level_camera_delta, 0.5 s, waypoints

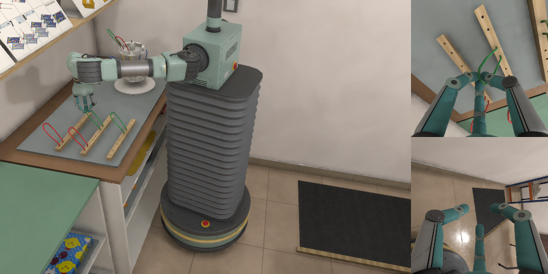R 319 1312 1778, 79 57 24, 55 -47 -69, 45, tips 0 -31 147, 27 15 146, -27 16 147. L -513 893 1367, 0 100 0, 98 0 -19, 2, tips 0 11 147, 7 -4 148, -7 -4 147. Base. Camera 1781, 3 60 80, 100 -5 0

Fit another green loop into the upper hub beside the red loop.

R500500500500500500499t500500500i500500500m499500500 L541436514500485500498t500492497i492505495m506504495 B500500500
